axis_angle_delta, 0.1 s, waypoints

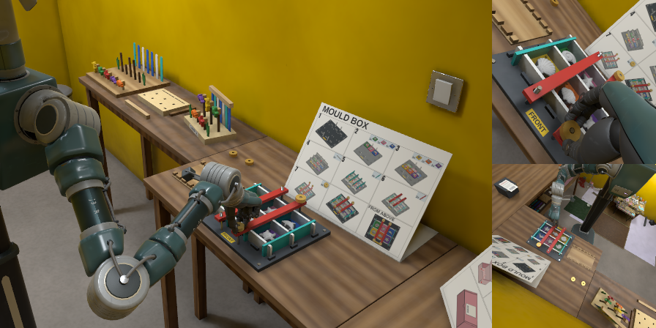R 359 -374 75, 0 0 -100, 99 11 0, 20, tips 12 30 124, 23 65 125, 6 65 125, -10 43 56, -22 42 51. Base. Camera -449 -973 833, 70 50 -50, 59 -81 2

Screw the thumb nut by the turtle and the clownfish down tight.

position: 0.0 0.0 0.1; rotation: 0.01 0.00 -1.00 6.5; gripper: 0.4; thumb: 1.4 3.7 -1.8; index: -0.3 -2.1 -0.8; middle: 0.0 -1.7 -0.8; ring: 0.0 0.0 0.0; little: 0.1 -0.1 0.1
base: 0.0 0.0 0.0
